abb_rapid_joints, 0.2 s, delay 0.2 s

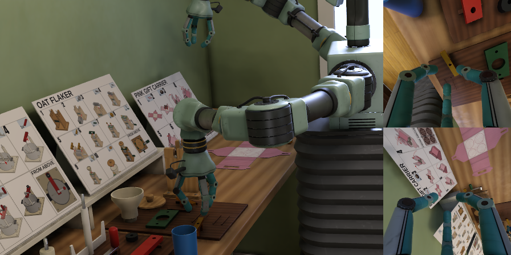R joints 128 36 -99 67 -123 130 48, 573 -299 421, 23 -4 -97, -42 90 -13, 42, tips 0 -29 147, 25 15 147, -25 15 147. L joints 93 69 -97 114 -123 103 14, 420 370 83, 0 0 -100, 100 2 0, 43, tips 0 29 147, 25 -15 146, -25 -15 146. Torso joints 376. Base. Camera 17 1798 670, 27 -93 -25, -96 -25 -9
T_ROB_R: MoveAbsJ [127.8,35.8,-98.8,66.9,-123.2,130.5,47.7], vmax, fine, tool0;
T_ROB_R: g_MoveTo 41.6;
T_ROB_R: Set_thumb [0.0,-28.7,146.8];
T_ROB_R: Set_index [24.5,14.8,147.1];
T_ROB_R: Set_middle [-25.0,14.8,146.6];
T_ROB_L: MoveAbsJ [92.7,68.7,-97.1,114.3,-123.4,103.0,14.4], vmax, fine, tool0;
T_ROB_L: g_MoveTo 42.8;
T_ROB_L: Set_thumb [0.0,29.5,146.7];
T_ROB_L: Set_index [25.5,-14.6,146.2];
T_ROB_L: Set_middle [-25.5,-14.6,146.3];
Set_torso [375.7];
Set_base [0.0,0.0,0.0];

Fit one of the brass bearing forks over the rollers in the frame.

T_ROB_R: g_MoveTo 41.5;
T_ROB_R: Set_thumb [0.0,-28.8,146.8];
T_ROB_R: Set_index [24.6,14.8,147.1];
T_ROB_R: Set_middle [-25.3,15.1,146.5];
T_ROB_L: MoveAbsJ [90.4,68.4,-97.4,113.8,-123.9,100.4,15.4], vmax, fine, tool0;
T_ROB_L: g_MoveTo 43.4;
T_ROB_L: Set_thumb [0.0,29.7,146.7];
T_ROB_L: Set_index [25.8,-14.7,146.3];
T_ROB_L: Set_middle [-25.8,-14.7,146.4];
Set_base [0.0,0.1,0.0];
